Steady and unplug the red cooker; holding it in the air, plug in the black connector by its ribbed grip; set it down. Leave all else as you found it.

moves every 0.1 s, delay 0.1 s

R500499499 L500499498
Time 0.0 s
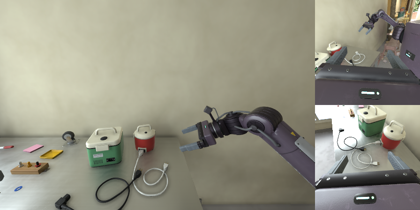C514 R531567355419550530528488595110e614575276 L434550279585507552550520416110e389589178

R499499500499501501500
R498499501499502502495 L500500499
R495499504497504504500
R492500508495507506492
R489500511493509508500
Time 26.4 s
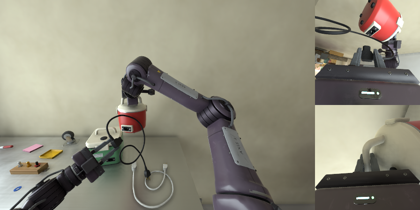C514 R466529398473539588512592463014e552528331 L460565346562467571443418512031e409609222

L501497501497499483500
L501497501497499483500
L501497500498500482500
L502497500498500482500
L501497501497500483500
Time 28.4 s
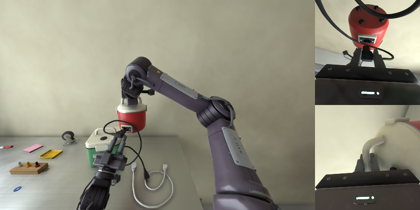C514 R465529398473539588512592463014e552528332 L462564357515442580402500519031e443627229

hold
R501497496
hold
R501496496
hold
hold
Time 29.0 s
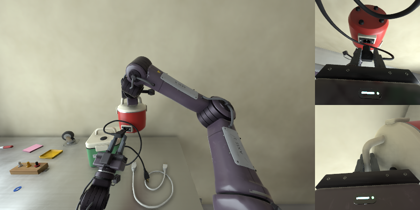C514 R466529398473539588511592463014e552528332 L462564357516442580402500519031e443627229

L501498499
L502498501
L503498504500499500500
L503499506e498493509
L503498506500499500500e495492509
L502498505e496493508
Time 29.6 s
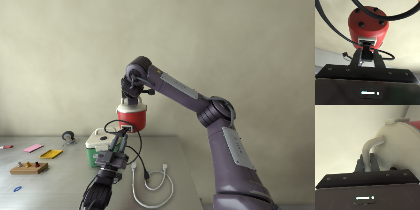C514 R466529398473539588512592463014e552528331 L463564360515442580402500518031e443625231

L502498503
R500497496 L501498502
L501498502
L501498501e495494505
R500498496498500501500 L501498501e493493505
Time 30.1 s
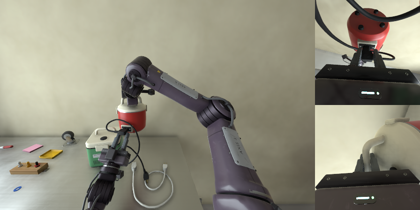C514 R466529398473539588512592463014e552528331 L464563363514442580402500518031e442623233

R500498494496500501500 L501498503500500501500e495493506
R500498494496501501500e497494497 L502498503e498494507
R499498493496501501500e497492495 L502497503
R498498492495500501500e497492495 L502498503
R498499490493500501500e496491495 L503498504
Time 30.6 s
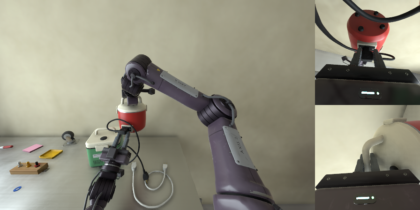C514 R466529397473541587511591461014e552526330 L464563365514442580401500517031e440621235

R499499490492501502500e495490494 L503498505
R498500488490500502500e494490494 L502499506e499492508
R497500486488500502500e493490494 L502498507e497490510
R497500485487500502500e491490494 L503498508e497489510
R497500486487500502500e491492495
